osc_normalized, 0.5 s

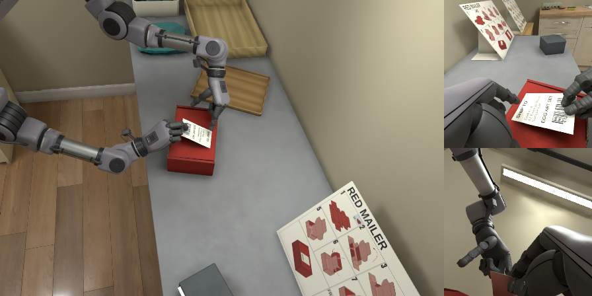R 516 -42 132, 75 57 -33, 36 5 93, 0, tips 15 39 124, 21 50 126, 5 51 123, -12 43 56, -28 40 51. L 576 28 127, -40 -29 -87, -73 68 11, 71, tips 15 12 123, 26 -105 125, 5 -44 74, -11 -40 66, -27 -38 60. Base. Camera 611 -737 986, 4 60 -80, 99 10 12

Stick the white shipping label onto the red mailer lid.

[-0.044, -0.002, -0.109, 0.000, 0.000, 0.000, 1.00, 0.000, 0.000, 0.000, 0.000, 0.000, 0.000, 0.000, 0.000, 0.000, 0.000, 0.000, 0.000, 0.000, 0.000, 0.000, -0.038, -0.077, -0.140, 0.000, 0.000, 0.000, -0.49, 0.000, 0.000, 0.000, 0.000, 0.000, 0.000, 0.000, 0.000, 0.000, 0.000, 0.000, 0.000, 0.000, 0.000, 0.000, 0.000, 0.000, 0.000]
